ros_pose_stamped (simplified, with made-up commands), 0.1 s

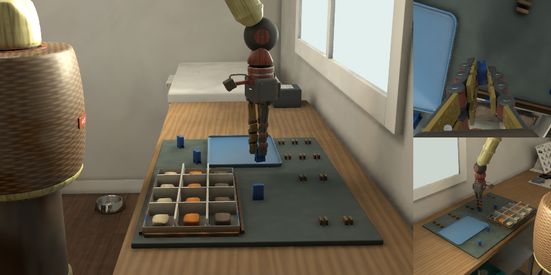R 651 -2 87, 0 0 -100, 35 -94 0, 12. Camera 583 -1283 487, -5 96 -28, 100 5 -2
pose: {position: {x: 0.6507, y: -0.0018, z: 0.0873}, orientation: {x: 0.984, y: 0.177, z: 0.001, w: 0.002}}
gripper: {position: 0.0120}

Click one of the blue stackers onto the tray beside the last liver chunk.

pose: {position: {x: 0.6441, y: -0.0068, z: 0.0941}, orientation: {x: 0.966, y: 0.258, z: 0.000, w: -0.002}}
gripper: {position: 0.0000}
